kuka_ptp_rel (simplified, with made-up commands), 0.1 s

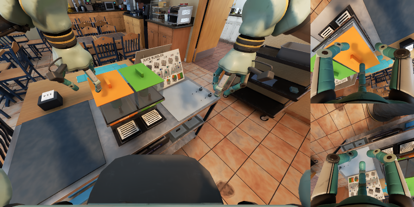R joints 113 50 -83 111 -118 136 121, 415 -249 365, 0 0 -100, 29 96 0, 27, tips 0 -22 146, 19 10 146, -18 11 146. L joints 117 48 -84 114 -127 139 135, 432 252 386, 17 12 -98, -50 86 1, 70, tips 0 43 146, 37 -22 146, -37 -22 146. Torso joints 361. Base. Camera 106 0 616, 69 0 -72, 0 -100 0

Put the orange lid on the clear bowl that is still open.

R: GRIP(27.7)
L: PTP_REL {A1 0.11, A2 2.09, A3 1.63, A4 2.61, A5 2.45, A6 1.19, A7 0.41}
L: GRIP(70.3)
